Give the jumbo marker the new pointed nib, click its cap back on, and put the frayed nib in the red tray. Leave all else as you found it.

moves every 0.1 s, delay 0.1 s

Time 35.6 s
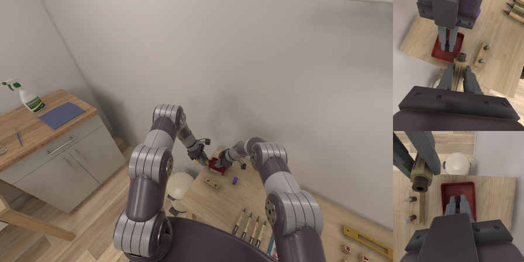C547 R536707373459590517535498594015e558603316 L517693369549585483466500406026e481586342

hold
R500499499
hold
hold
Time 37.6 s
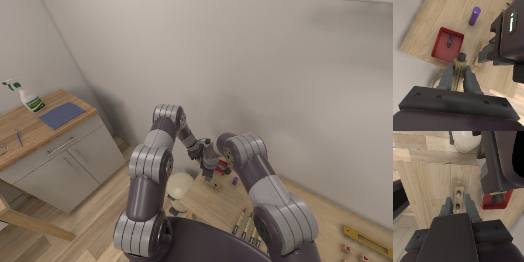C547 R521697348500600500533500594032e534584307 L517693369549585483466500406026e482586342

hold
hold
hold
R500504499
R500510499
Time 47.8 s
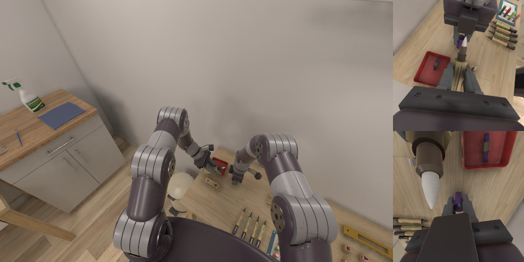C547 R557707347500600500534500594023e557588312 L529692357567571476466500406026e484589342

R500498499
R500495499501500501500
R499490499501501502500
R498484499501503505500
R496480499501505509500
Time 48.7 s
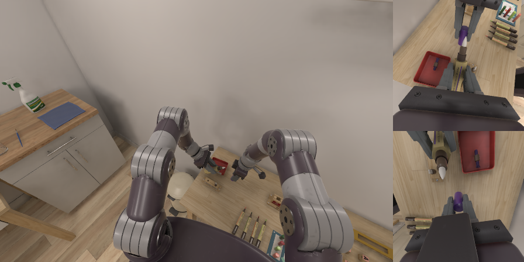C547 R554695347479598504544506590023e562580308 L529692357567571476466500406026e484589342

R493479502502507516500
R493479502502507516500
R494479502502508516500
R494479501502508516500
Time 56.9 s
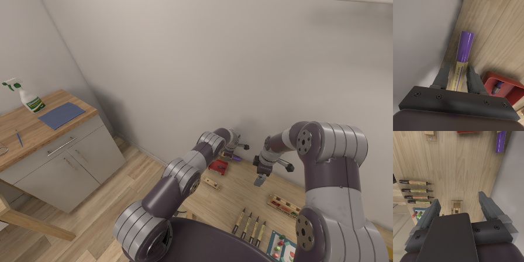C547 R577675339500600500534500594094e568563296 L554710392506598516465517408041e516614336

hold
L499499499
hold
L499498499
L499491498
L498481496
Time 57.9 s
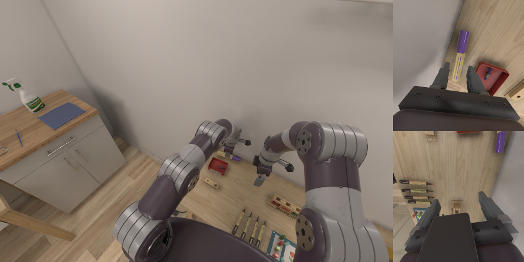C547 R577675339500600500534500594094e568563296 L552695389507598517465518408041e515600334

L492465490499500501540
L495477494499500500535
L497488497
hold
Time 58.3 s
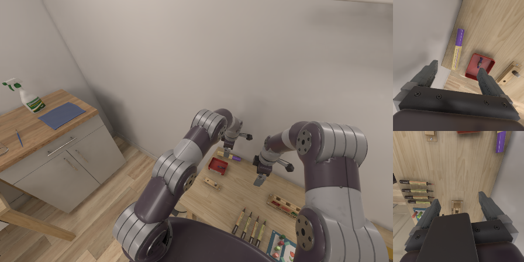C547 R577675339500600500534500594094e568563296 L549682386507598517465518408094e513585331

hold
hold
hold
hold
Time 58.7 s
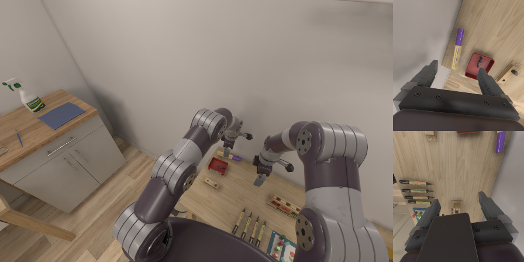C547 R577675339500600500534500594094e568563296 L549681385507598516465518408094e512584331

hold
hold
hold
hold
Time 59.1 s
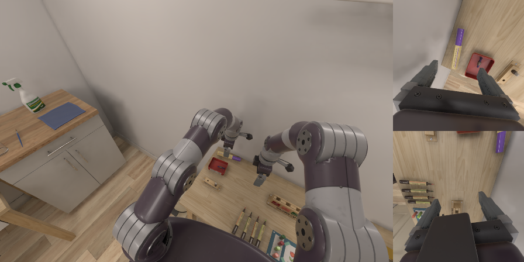C547 R577675339500600500534500594094e568563296 L549681385506598516465518408094e512584331

done
